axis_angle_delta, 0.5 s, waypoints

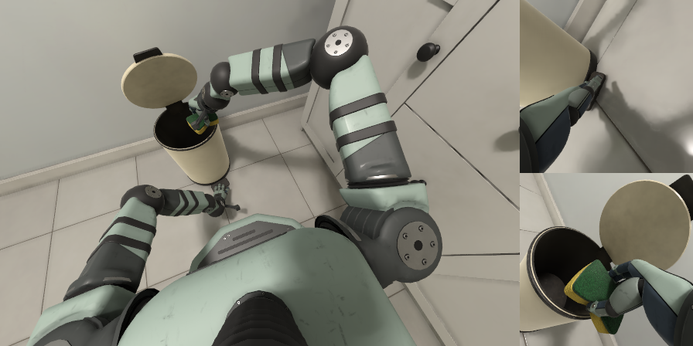R 604 4 405, 13 5 -99, 89 43 14, 38, tips 13 11 105, 18 62 105, 3 62 106, -11 62 103. L 429 50 8, -5 2 -100, -99 16 6, 26, tips 46 -87 63, 23 -120 82, 4 -131 83, -15 -120 83. Camera 109 -23 873, 42 -16 -89, -37 -93 0

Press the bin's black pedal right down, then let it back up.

right position: 4.2 5.8 -2.4; rotation: 0.65 -0.74 0.16 1.8; gripper: 2.3; thumb: -0.1 1.0 -0.1; index: 0.0 -0.4 -0.1; middle: 0.0 -0.2 0.0; ring: 0.0 -0.2 0.0
left position: -0.6 0.2 -0.9; rotation: 0.10 0.99 -0.06 4.5; gripper: 1.1; index: 0.0 0.0 0.0; middle: 0.1 1.8 1.6; ring: 0.0 0.2 0.2
